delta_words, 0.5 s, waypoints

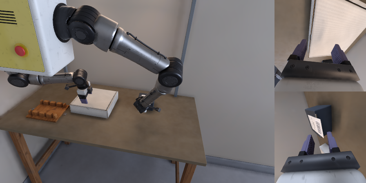R 82 683 958, 15 53 84, -10 85 -52, 40. L -297 650 957, 5 96 26, 13 -26 96, 75. Base. Camera 792, 3 53 85, 100 -5 0

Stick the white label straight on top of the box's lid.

R right 8 down 20 away 40 tipaway 0 L left 53 up 7 away 49 ccw 19 tipright 6 open 18
